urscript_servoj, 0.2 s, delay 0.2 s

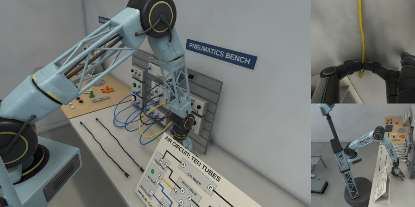R joints 40 52 1 110 -5 17 20, 536 -391 19, 2 -3 -100, 58 -82 3, 0, tips 0 -11 157, 30 109 169, 0 7 159, -30 110 169. Torso joints 603. Base. Camera -202 -471 769, 84 25 -49, 31 -95 5
servoj([0.6930, 0.9013, 0.0136, 1.9153, -0.0823, 0.2932, 0.3500])
rq_move(255)
set_thumb([0.000, -0.011, 0.157])
set_index([0.030, 0.109, 0.169])
set_middle([0.000, 0.007, 0.159])
set_ring([-0.030, 0.110, 0.169])
set_torso([0.603])
set_base([0.000, 0.000, 0.0000])

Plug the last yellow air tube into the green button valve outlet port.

servoj([0.6983, 0.8781, 0.0183, 1.9228, -0.0893, 0.3093, 0.3531])
rq_move(254)
set_thumb([0.000, 0.005, 0.147])
set_index([0.030, 0.101, 0.174])
set_middle([0.000, -0.017, 0.141])
set_ring([-0.030, 0.099, 0.175])
set_base([0.000, 0.000, -0.0002])
